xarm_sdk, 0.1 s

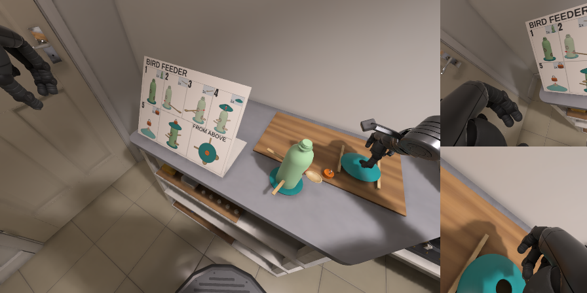R 496 -465 66, 3 -2 -100, 87 -50 4, 55, tips 18 6 120, 16 95 116, 5 55 99, -11 42 84, -21 37 68. L 397 328 344, 0 0 -100, -97 -25 0, 28, tips 15 -25 125, 23 -68 125, 7 -69 126, -10 -40 66, -21 -39 60. Base. Camera 141 2 506, 66 2 -75, 3 -100 0
right.set_servo_cartesian([495.9, -464.6, 66.2, 178.0, 0.2, 60.1])
right.set_gripper_position(484)
right.move_thumb(17.8, 5.6, 119.8)
right.move_index(15.9, 95.2, 115.8)
right.move_middle(4.8, 55.2, 99.2)
right.move_ring(-10.8, 41.9, 83.6)
right.move_little(-20.6, 37.5, 67.9)
left.set_servo_cartesian([397.3, 328.1, 343.9, -179.9, 0.2, -75.3])
left.set_gripper_position(252)
left.move_thumb(14.9, -24.9, 124.8)
left.move_index(23.3, -68.1, 125.2)
left.move_middle(6.5, -68.7, 125.6)
left.move_ring(-9.9, -40.5, 65.8)
left.move_little(-21.2, -38.6, 59.8)
base.move(0.0, 0.0, 0.0)

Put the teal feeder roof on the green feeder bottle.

right.set_gripper_position(850)
right.move_thumb(13.6, -34.6, 107.9)
right.move_index(21.2, 126.2, 108.5)
right.move_middle(4.3, 126.2, 109.9)
right.move_ring(-12.4, 119.4, 109.9)
right.move_little(-30.4, 111.3, 94.4)
left.set_servo_cartesian([397.3, 328.1, 343.8, -179.9, 0.1, -75.3])
left.move_thumb(15.0, -24.9, 124.8)
left.move_index(23.3, -67.8, 125.2)
left.move_middle(6.5, -68.8, 125.6)
left.move_ring(-10.0, -40.5, 65.3)
left.move_little(-20.9, -38.7, 59.9)
base.move(-0.1, 0.1, 0.0)
